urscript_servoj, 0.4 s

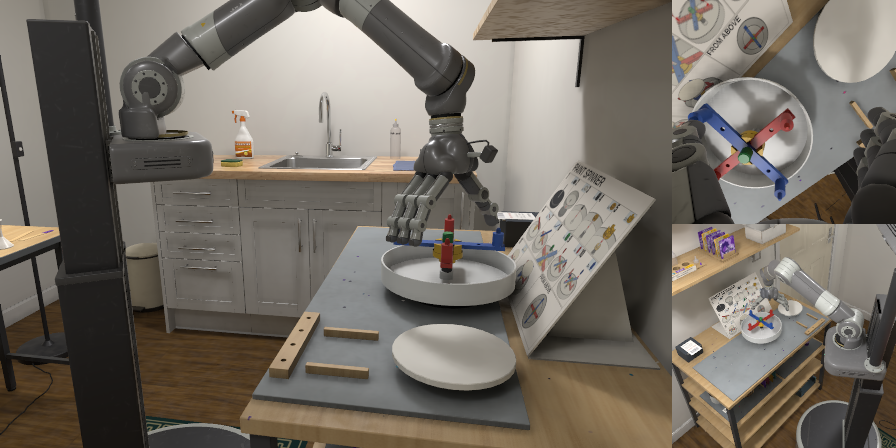R joints 9 52 -44 90 24 56 88, 542 -422 168, 1 -12 -99, -98 -21 1, 152, tips 0 -112 162, 30 111 164, 0 111 164, -30 111 164. Torso joints 894. Base. Camera 33 -1181 416, 34 91 -25, 93 -36 -2
servoj([0.1598, 0.9049, -0.7645, 1.5773, 0.4202, 0.9775, 1.5340])
rq_move(0)
set_thumb([0.000, -0.112, 0.162])
set_index([0.030, 0.111, 0.164])
set_middle([0.000, 0.111, 0.164])
set_ring([-0.030, 0.111, 0.164])
set_torso([0.894])
set_base([0.000, 0.000, 0.0000])

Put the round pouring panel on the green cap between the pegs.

servoj([0.3870, 1.0203, -0.7107, 1.4206, 0.4024, 1.0608, 1.3894])
set_base([0.000, 0.000, 0.0003])
